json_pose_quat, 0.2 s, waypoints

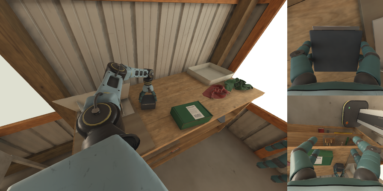R 499 -59 1118, -14 14 -98, -99 -1 14, 85, tips 19 -51 131, 19 51 131, -19 51 131, -19 -51 131. L 414 554 921, -11 -24 -97, -91 41 0, 112, tips 19 68 129, 19 -65 131, -19 -67 129, -19 71 127. Base. Head 60 42. Camera 96 75 1484, 37 64 -67, 87 -50 0
{"right": {"position": [0.499, -0.059, 1.118], "rotation": [0.001, -0.705, 0.702, 0.098], "gripper": 0.085, "thumb": [0.019, -0.051, 0.131], "index": [0.019, 0.051, 0.131], "middle": [-0.019, 0.051, 0.131], "ring": [-0.019, -0.051, 0.131]}, "left": {"position": [0.414, 0.554, 0.921], "rotation": [0.109, 0.538, -0.833, 0.071], "gripper": 0.112, "thumb": [0.019, 0.068, 0.129], "index": [0.019, -0.065, 0.131], "middle": [-0.019, -0.067, 0.129], "ring": [-0.019, 0.071, 0.127]}, "base": [0.000, 0.000, 0.000], "head": [1.047, 0.732]}

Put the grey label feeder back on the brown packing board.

{"right": {"position": [0.499, -0.059, 1.117], "index": [0.019, 0.051, 0.132], "middle": [-0.019, 0.051, 0.132]}, "left": {"position": [0.414, 0.554, 0.927], "rotation": [0.110, 0.539, -0.832, 0.071], "gripper": 0.101, "thumb": [0.019, 0.056, 0.133], "index": [0.019, -0.049, 0.135], "middle": [-0.019, -0.052, 0.134], "ring": [-0.019, 0.058, 0.132]}}
